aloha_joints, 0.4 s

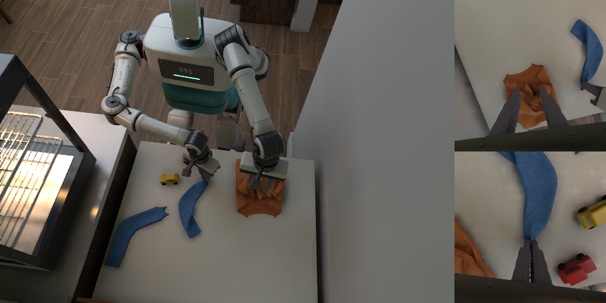R joints 90 -7 -91 74 -89 85 -75, 418 129 757, -1 7 -100, -40 -92 -6, 3. L joints 145 -13 146 84 30 73 146, 489 330 932, 0 0 -100, -3 -100 0, 40. Torso joints 195. Base. Camera 888 299 1829, -49 -9 -87, -21 98 1
[2.534, -0.230, 2.552, 1.468, 0.516, 1.281, 2.542, 0.31, 1.567, -0.125, -1.582, 1.294, -1.552, 1.490, -1.315, 0.02, 0.195, 0.000, 0.000, 0.000]

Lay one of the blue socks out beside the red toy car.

[2.534, -0.230, 2.552, 1.468, 0.516, 1.281, 2.541, 0.31, 1.569, -0.132, -1.586, 1.286, -1.553, 1.495, -1.316, 0.26, 0.195, 0.000, 0.000, 0.000]
